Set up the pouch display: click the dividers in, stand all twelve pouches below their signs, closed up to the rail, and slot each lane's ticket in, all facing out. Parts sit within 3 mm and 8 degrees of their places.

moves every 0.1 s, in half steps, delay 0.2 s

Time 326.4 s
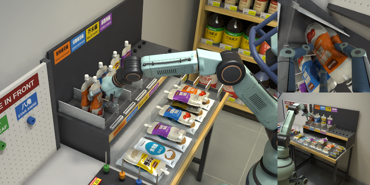C537 R467737553447579530431439539055t500464647i531518647m469518646e587681532

R498486503
R496490505m504500500
hold
R498502503
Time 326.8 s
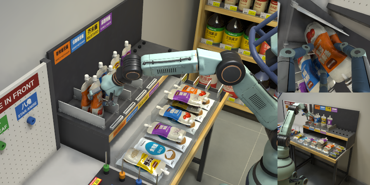C537 R467735554447579530431439539055t500464647i531517647m468517647e587681532

R500506503i497501499
R500510503m504501499
R500508500
R500506500
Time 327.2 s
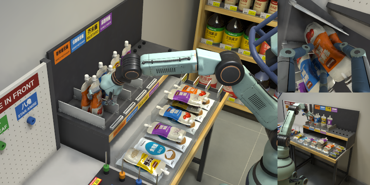C537 R467735554447579530431439539055t500464647i531517647m469517647e586682533

Rm504500499
Ri497500500
Rm503499499
hold
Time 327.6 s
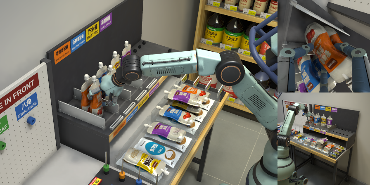C537 R467736554447579530431439539055t500464647i531518646m470519647e586682533

hold
Rm503498499
Ri496499500
hold
hold
Rm502499500
Ri496499499
hold
Ri497498499
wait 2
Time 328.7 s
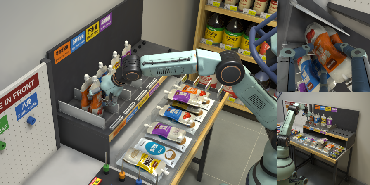C537 R467736554447579530431439539055t500464647i530518647m469518646e586682533

hold
Ri497500500
Rm502499500
hold
R500500500
R500496500
R498490499i497499499
R498488499500502500500
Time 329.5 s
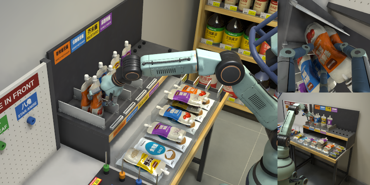C537 R467736554447579530431439539055t500464647i531518647m469518647e586682533

R498490499500506500500i497500499m503499499
R500492497502510501500
R501498496502510501500i498501500m504500499
R501506498500506500500
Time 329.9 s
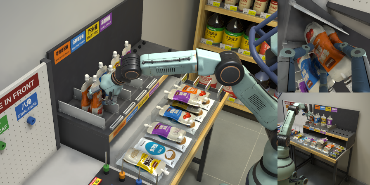C537 R467734554447579531432439541055t500464647i530517646m468517647e586682532

R501508498499504502500m504501499
R500510500i498501500
R500508500
R500506500
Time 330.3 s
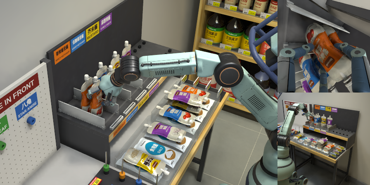C537 R467735554449579534435438544055t500464647i530518646m469517646e585682531

Rm503500500
hold
Rm502499500
hold
Ri499499500
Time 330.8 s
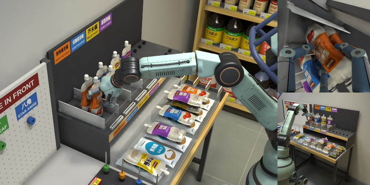C537 R467736554448578535435438544055t500464647i530519647m469519646e585682531

hold
hold
hold
Ri499498499
Rm502498500
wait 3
